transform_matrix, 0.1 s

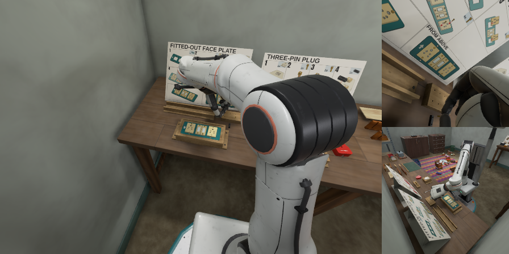R 585 127 69, -25 -42 -88, 90 -43 -5, 0, tips 24 55 155, 26 74 157, 9 62 100, -14 58 89, -31 56 80. Base. Camera 18 173 605, 65 13 -75, 20 -98 0
matrix: 0.351 0.904 -0.246 0.585 0.804 -0.425 -0.415 0.127 -0.480 -0.052 -0.876 0.069; gripper: 0.000; thumb: 0.024 0.055 0.155; index: 0.026 0.074 0.157; middle: 0.009 0.062 0.100; ring: -0.014 0.058 0.089; little: -0.031 0.056 0.080
base: 0.000 0.000 0.000

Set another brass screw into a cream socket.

matrix: 0.349 0.903 -0.248 0.554 0.808 -0.425 -0.409 0.165 -0.475 -0.058 -0.878 0.069; thumb: 0.024 0.057 0.154; index: 0.027 0.073 0.156; little: -0.030 0.056 0.081
